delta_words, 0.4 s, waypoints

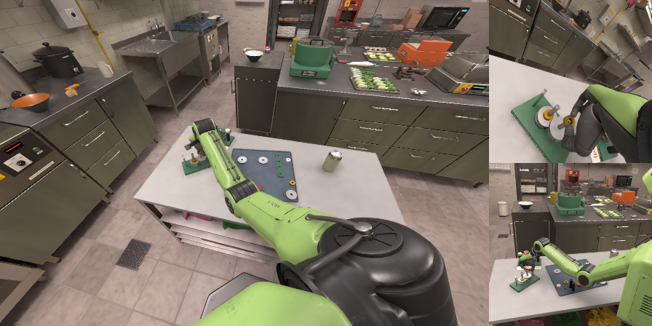R -210 553 557, 6 100 5, -65 0 76, 9, tips 18 30 107, 18 62 108, 6 45 62, -10 43 56. Head -28 49. Camera 633, 0 75 66, 100 0 0

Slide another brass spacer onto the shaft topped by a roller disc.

R right 1 down 1 tipnear 1 cw 2 tipleft 1 close 9t501507495i502491496m500500500r500500500
